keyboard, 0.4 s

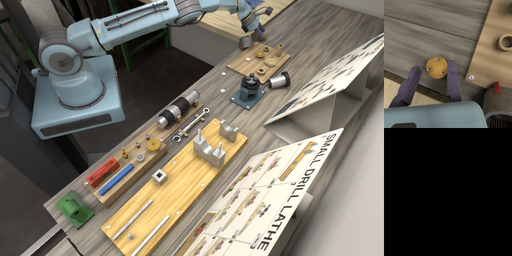R 302 609 1009, 68 72 -14, -21 0 -98, 48. Base. Camera 636, -2 78 62, 100 2 0

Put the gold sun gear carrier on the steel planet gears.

> d2 f4 s1
